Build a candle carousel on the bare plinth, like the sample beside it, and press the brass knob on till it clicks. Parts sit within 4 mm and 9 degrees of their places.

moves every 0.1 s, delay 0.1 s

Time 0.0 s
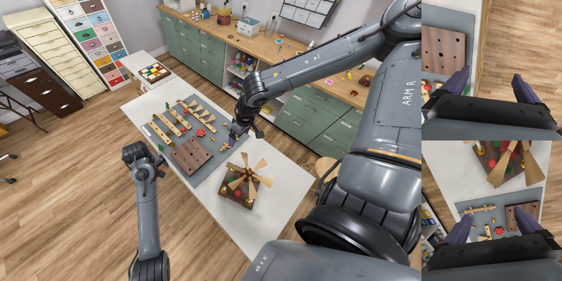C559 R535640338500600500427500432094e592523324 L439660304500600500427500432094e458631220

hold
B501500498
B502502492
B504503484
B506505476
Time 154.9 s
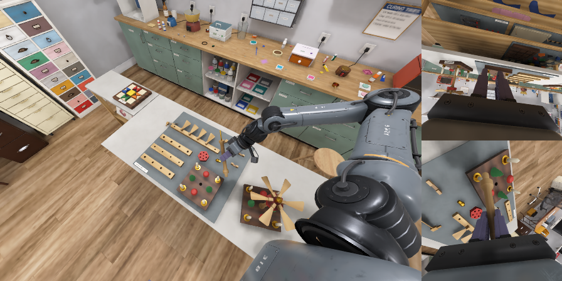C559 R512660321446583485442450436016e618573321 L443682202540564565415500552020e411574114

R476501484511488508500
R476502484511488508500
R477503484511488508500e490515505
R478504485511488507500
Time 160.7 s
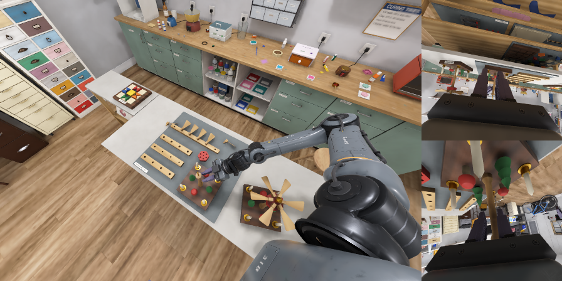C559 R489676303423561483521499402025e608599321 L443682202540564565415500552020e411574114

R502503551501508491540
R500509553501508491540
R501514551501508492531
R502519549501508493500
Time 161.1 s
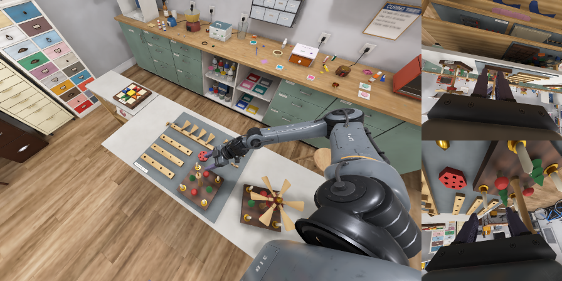C559 R490677322429570492510499400061e608594323 L443682202540564565415500552020e411574114

R502524544501507493500
R501528536501506493500
R501525525501505495500
R501519515500503497500
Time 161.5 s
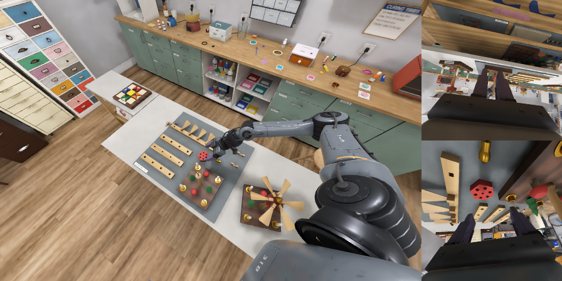C559 R491689342437578501498500400077e601600325 L443682202540564565415500552020e411574114

R502512508500502498500
R501507504
hold
R500501500500500499500
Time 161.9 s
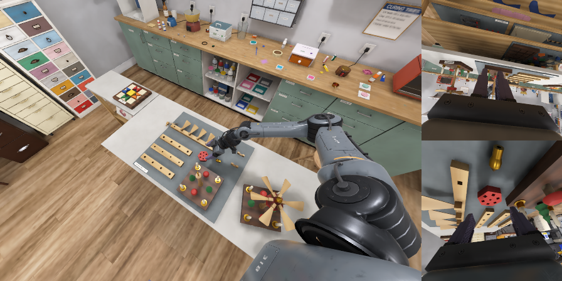C559 R491694346439579503496500400077e598603325 L443682202540564565415500552020e411574114

hold
hold
hold
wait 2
R496507500
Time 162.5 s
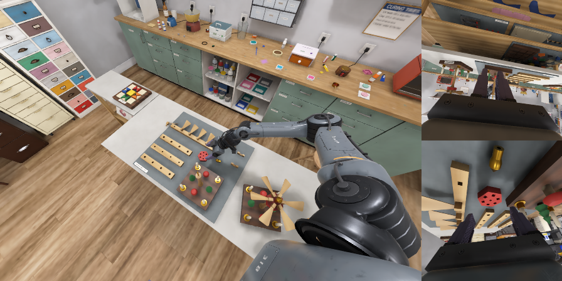C559 R491694346439580503496500400077e598603325 L443682202540564565415500552020e411574114

R492515500
R489522500500500501500e486513500
R488524501
R489522502
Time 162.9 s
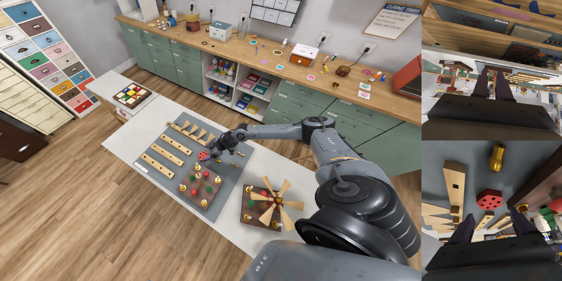C559 R488700345439579502496500400077e594607325 L443682202540564565415500552020e411574114

R491520500
R493516500
R495511500
R497506501
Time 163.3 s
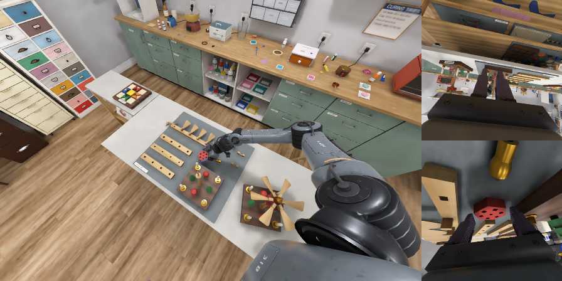C559 R485708346439579502496500400077e588613324 L443682202540564565415500552020e411573114

R498504501
R499502500
hold
R501500500501500500460
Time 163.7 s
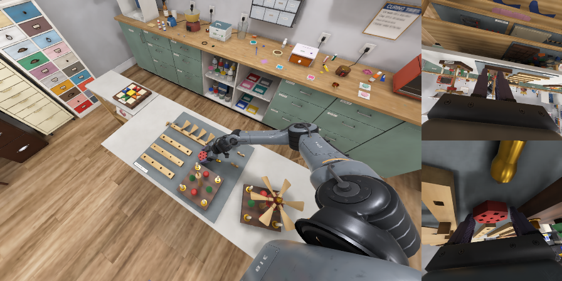C559 R483710346439579503496500400077e586614324 L443682202540564565415500552020e411573114

R500500500501500500460
R500500500500500500460
hold
R500499500500500500460
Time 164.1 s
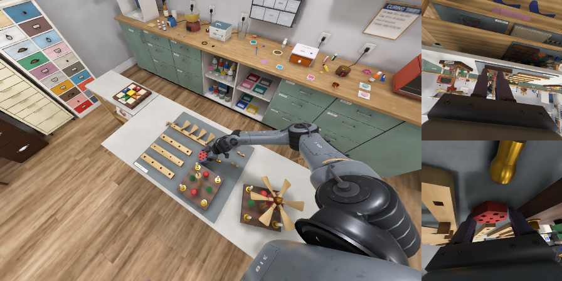C559 R483710346439579503496501400072e586614323 L443682202540564565415500552020e411573114

R500499500500500500490
R500500500500500500490
R500500501500500500490
R500500500
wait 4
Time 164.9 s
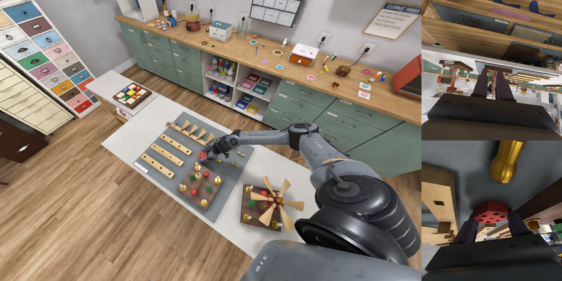C559 R483710346439579503496501400063e586614324 L443682202540564565415500552020e411573114

R500490500
R500479500
R500469499500498500500
R499461495500496500500
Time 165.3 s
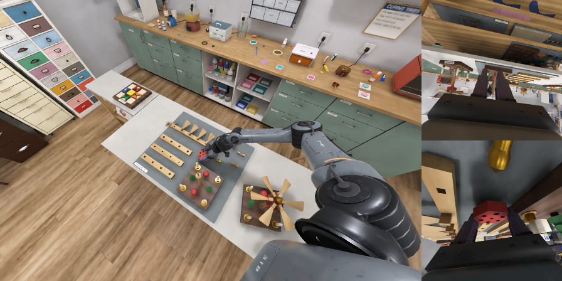C559 R483704346439579503496501400063e588612324 L443682202540564565415500552020e411573114

R498454491500494500500
R498450488499492500500
R498449485499490500500e507474509
R497449483500489500500
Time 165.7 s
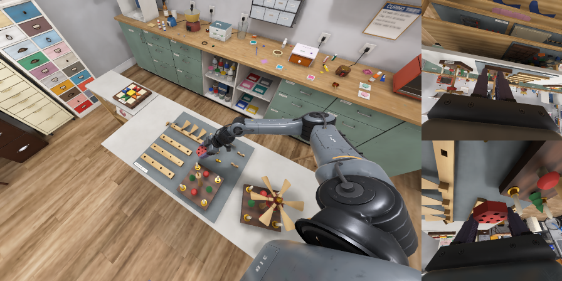C559 R483683341439579497506501400063e593603327 L443682202540564565415500552020e411573114

R497451480500488500500
R496452477499487500500
R495454473499486500500
R495456469500485500500
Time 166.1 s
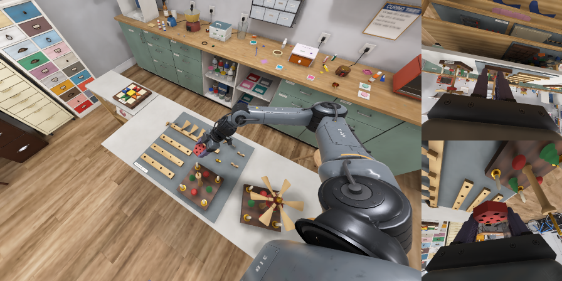C559 R481662332440579485524501403063e595594330 L443682202540564565415500552020e411574114

R495460465500483500500
R494464462499482499500
R493471461499482499500
R494477461500482500500
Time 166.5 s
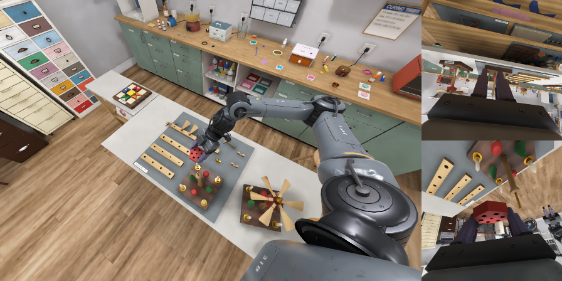C559 R479645316447579471548500412063e591590333 L443682202540564565415500552020e411574114

R495484462500481500500
R495488464499481500500
R495492466499482500500
R497497470500483500500
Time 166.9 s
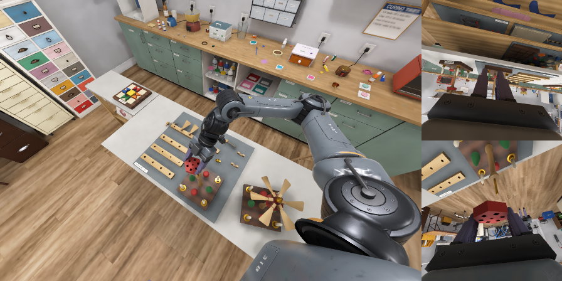C559 R477639302455579459568500427063e581591336 L443682202540564565415500552020e411574114

R498503476500484500500e479502503
R498509482500487500500e483498503
R499513490500493500500e492496502
R500516498e499500500
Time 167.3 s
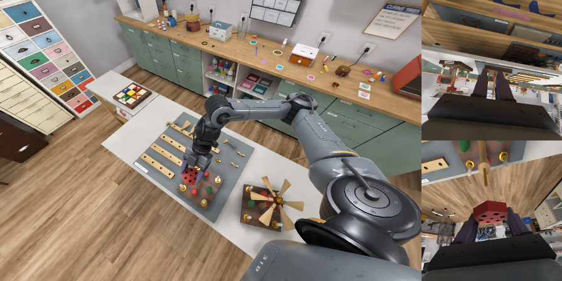C559 R476640291466579449584500445063e572592337 L443682202540564565415500552020e411574114

R501512501e501503499
R500507500e501501500
hold
hold
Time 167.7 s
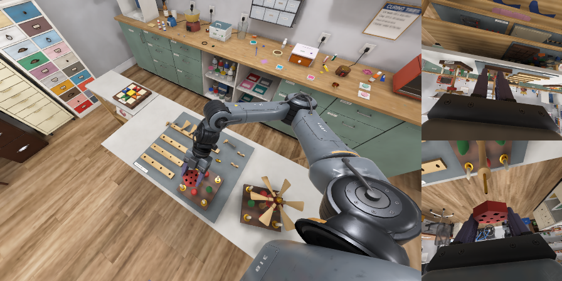C559 R476645290467579449584500446063e572592337 L443682202540564565415500552020e411574114

hold
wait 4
R506501509
R512501518499499500500
R514501520
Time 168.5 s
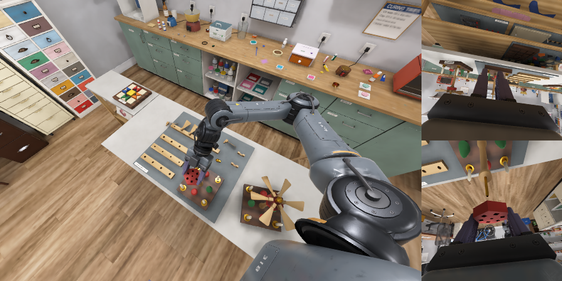C559 R478645293467579449584500446063e573591337 L443682202540564565415500552020e411574114

R511501516
R506503509
R502504504
hold
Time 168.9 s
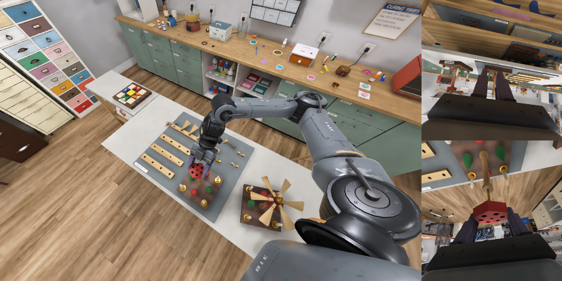C559 R482646299468579448585500447063e578589337 L443682202540564565415500552020e411574114

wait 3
R500500500
R500502500
R500504500
R500505500
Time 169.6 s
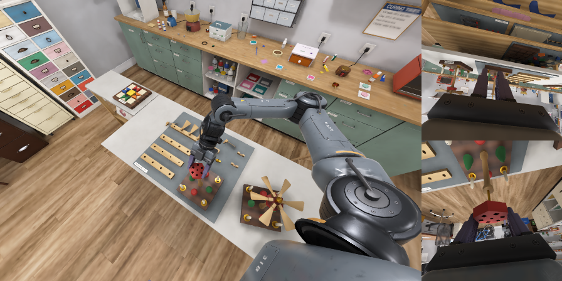C559 R482647299468579448585500447063e578590337 L443682202540564565415500552020e411574114

R500506500
R500506500
R500500500500500500500
R501500499
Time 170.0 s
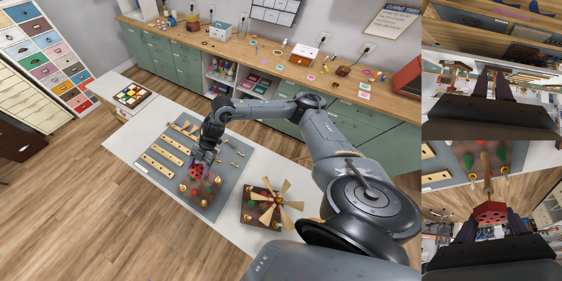C559 R482648299467579448585500447063e578590336 L443682202540564565415500552020e411574113

hold
hold
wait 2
R500499499
R499495496
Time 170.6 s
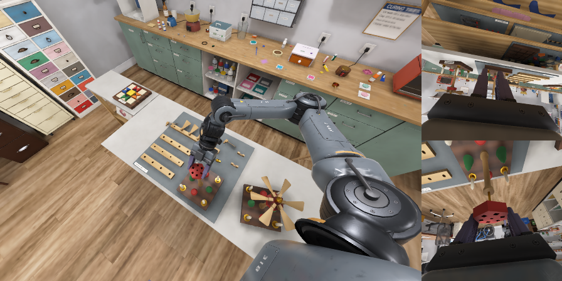C559 R482648299467579448585500447063e578590337 L443682202540564565415500552020e411573114

R496491493
R492493488
R490497485501500499500
R491499485
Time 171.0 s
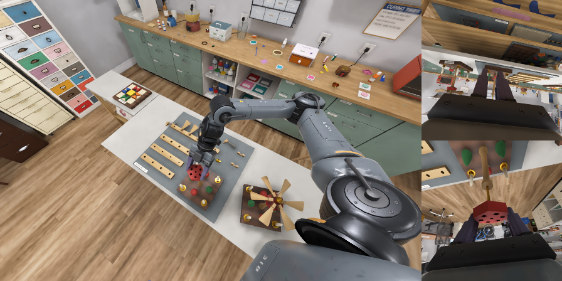C559 R481646296467579448585500447063e576590337 L443682202540564565415500552020e411574114

R493499489500501500500
R496499493
R498499496
hold
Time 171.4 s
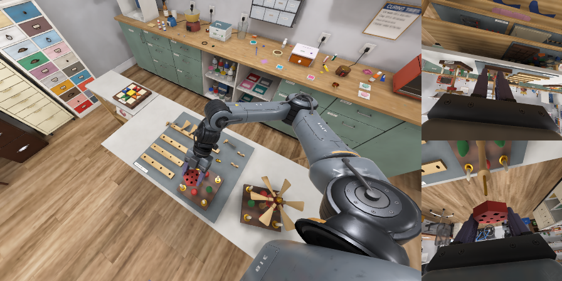C559 R477645291467579449584500446063e572592337 L443682202540564565415500552020e411574114

hold
hold
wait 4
R503500507
R507500513
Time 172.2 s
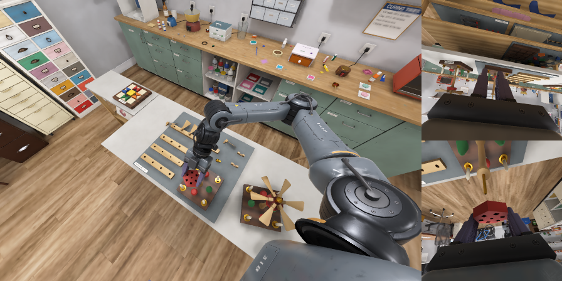C559 R477645290467579449584500446063e572592337 L443682202540564565415500552020e411574114

R510500517500499500500
R511501518
R508502514
R505503508
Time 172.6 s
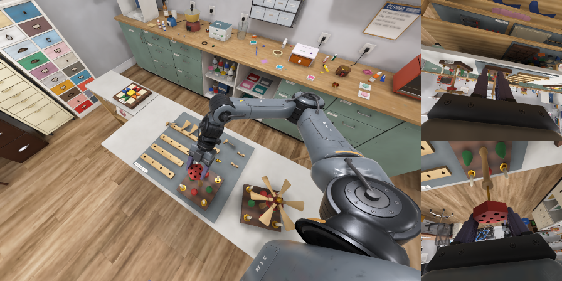C559 R481645298468579448585500447063e577590337 L443682202540564565415500552020e411574114

R502503504
R501502501
R500501500
R500501500500500501500
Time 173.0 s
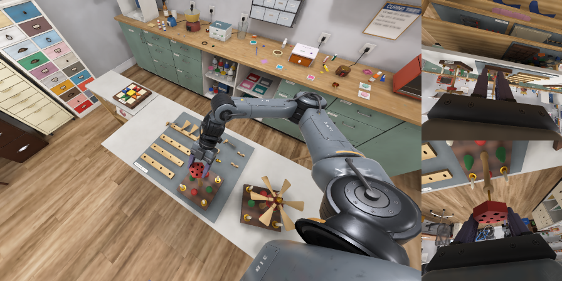C559 R482646299468579448585500447063e578590337 L443682202540564565415500552020e411574114

hold
hold
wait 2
R500501500
R500503500
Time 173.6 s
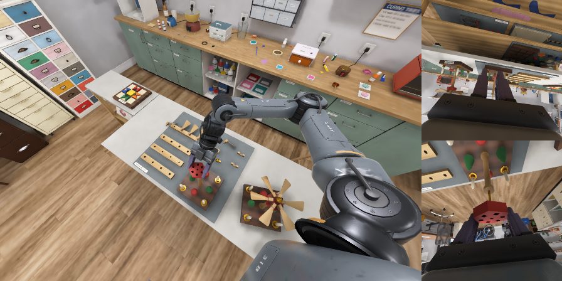C559 R482646299467579448585501447063e579590337 L443682202540564565415500552020e411574114

R500505500
R500505499
R500505499
R501507500
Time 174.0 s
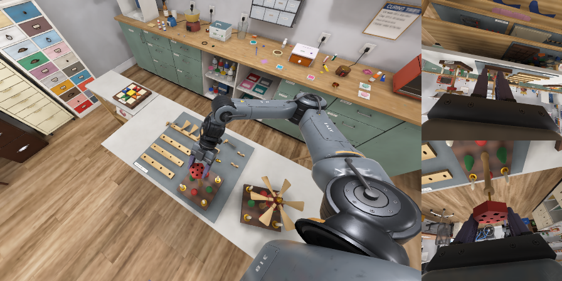C559 R482648299467579448585501447063e579591336 L443682202540564565415500552020e411573114

R500500500500500500500
R501500499
hold
hold
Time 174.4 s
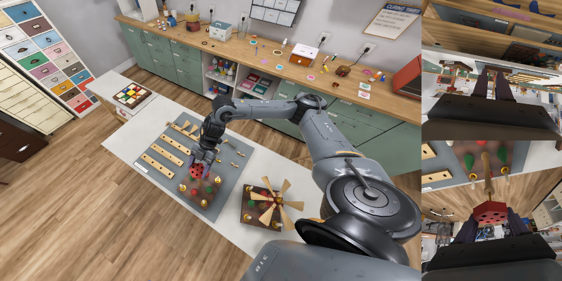C559 R482648299467579448585501447063e579591336 L443682202540564565415500552020e411574114

hold
hold
R498496496500500499500
R496492492
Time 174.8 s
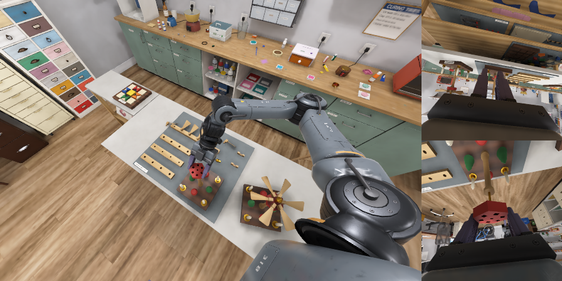C559 R482648299467579448585501447063e579591336 L443682202540564565415500552020e411573114

R492492487501501499500
R490496484
R490499485
R492499489
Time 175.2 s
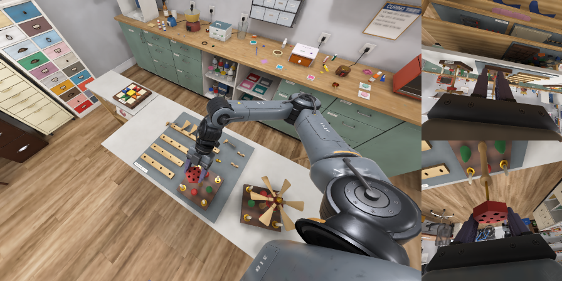C559 R479645294468580449584500446063e574591337 L443682202540564565415500552020e411574114

R495499493
R498500496
R499500499500500499500
R500500500
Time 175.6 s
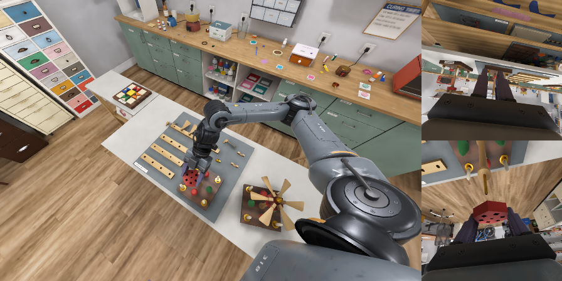C559 R477645290468580449584500446063e572592337 L443682202540564565415500552020e411574114

R500500500500500500500
hold
hold
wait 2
R506499509
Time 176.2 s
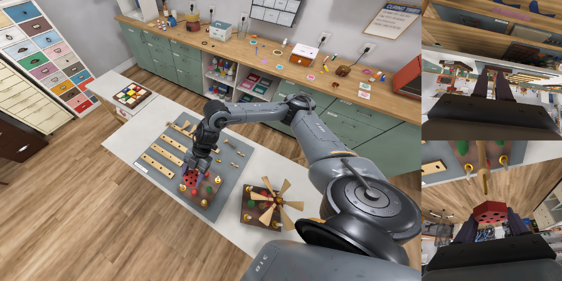C559 R476645290468580449584500446063e571592337 L443682202540564565415500552020e411574114

R511499517500500501500
R513500519499500502500
R511502516
R506503509
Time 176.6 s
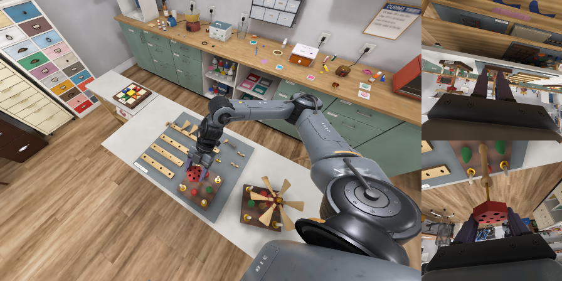C559 R480645296467579449584500446063e577591337 L443682202540564565415500552020e411573114

R502503503
R500502500
hold
hold
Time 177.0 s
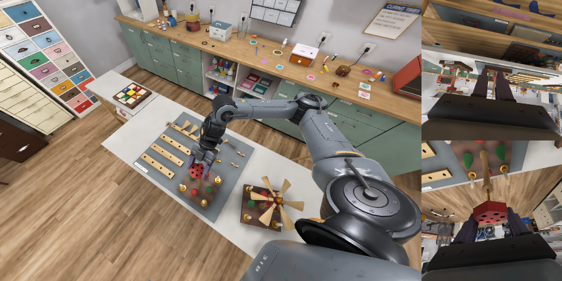C559 R482646298467579448584501446063e579591336 L443682202540564565415500552020e411574114

hold
R500500500500499500500
R500501500
R500503500
R500505500
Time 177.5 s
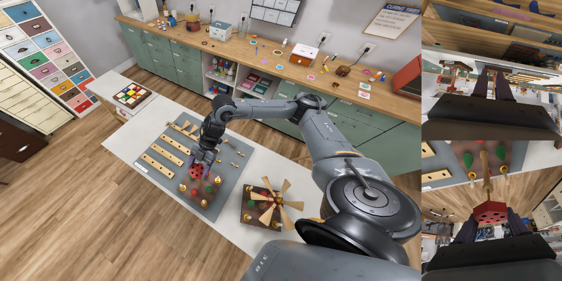C559 R482646298467579448585501447063e578591336 L443682202540564565415500552020e411574114

R500505500
R500505500
R500506500
R500506500
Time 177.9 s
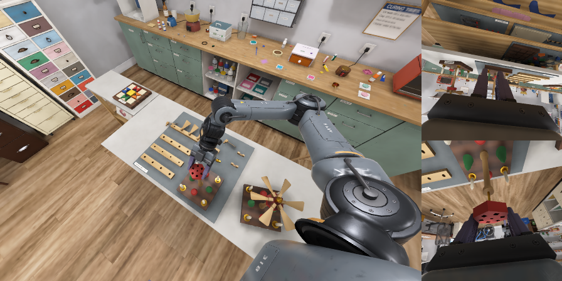C559 R482648298467579448585501447063e578592336 L443682202540564565415500552020e411574114

R500506500
R500506500
R500505500
R500505501
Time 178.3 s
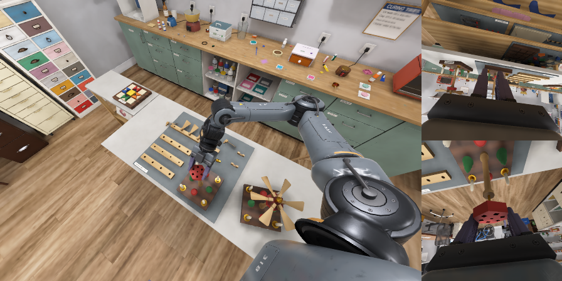C559 R482651298467579448585500447063e578593336 L443682202540564565415500552020e411574114

R500505501
R500505500
R500506500
R500506500
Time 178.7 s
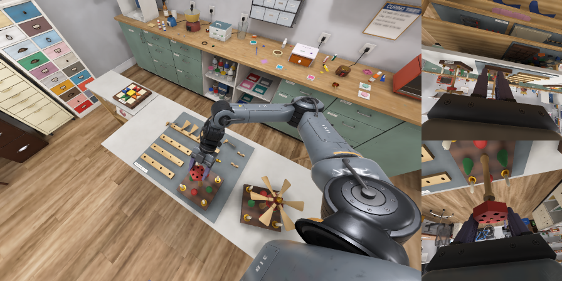C559 R482653298467579448585501447063e578593336 L443682202540564565415500552020e411574114

R500505500
R501505500
R501506500
R500506500
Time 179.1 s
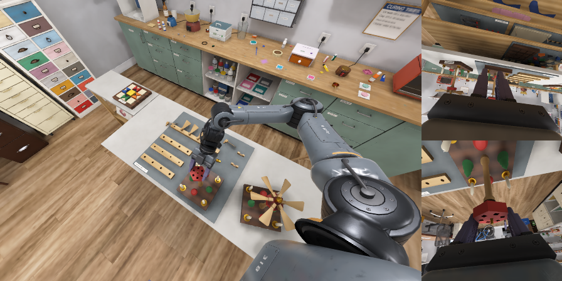C559 R482656298467579448585501447063e578594335 L443682202540564565415500552020e411574114

R499506500
R500505500
R500505500
R500506500
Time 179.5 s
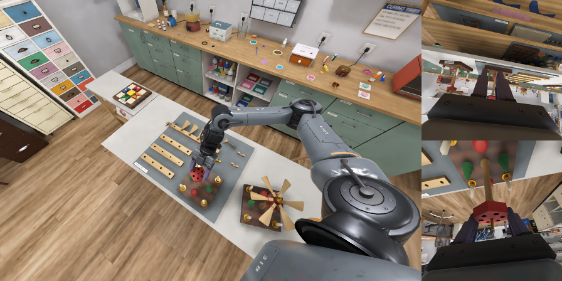C559 R482659298467579448585500447063e578595335 L443682202540564565415500552020e411574114

R500505500
hold
hold
hold
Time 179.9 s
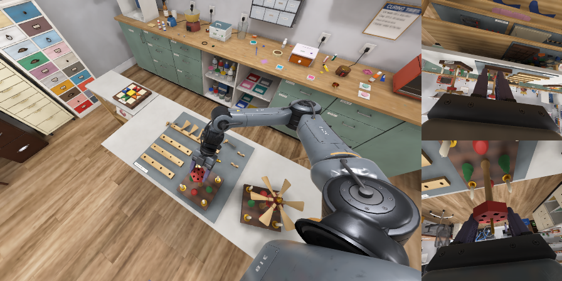C559 R482660299467579448585501447063e578596335 L443682202540564565415500552020e411574114

R500501500500500500510
R500501500500500500509
hold
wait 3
R501496501
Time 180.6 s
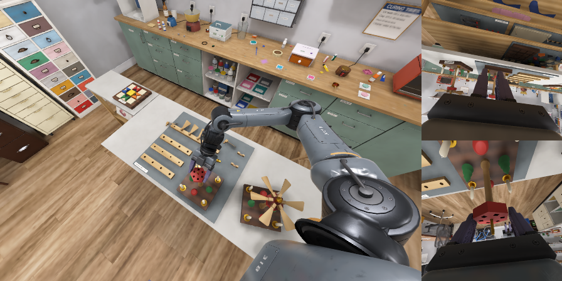C559 R482661299467579448585501447072e578596335 L443682202540564565415500552020e411574114

R503488504
R506478510501500500500
R508469516502499500500
R507469520504496501464
